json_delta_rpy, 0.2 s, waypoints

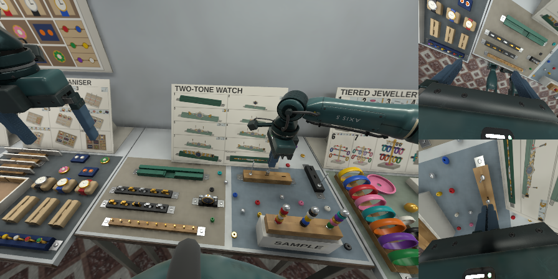R 450 -256 91, 0 0 -100, 98 -20 0, 2. L 403 259 289, 1 0 -100, 0 -100 0, 110. Base. Camera 114 -10 493, 76 -9 -64, -11 -99 0

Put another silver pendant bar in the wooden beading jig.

{"right": {"position": {"x": 0.0, "y": 0.0, "z": -4.0}, "grip": 0.00}, "base": {"forward": -0.2, "left": 0.1, "turn_left": 0.0}}
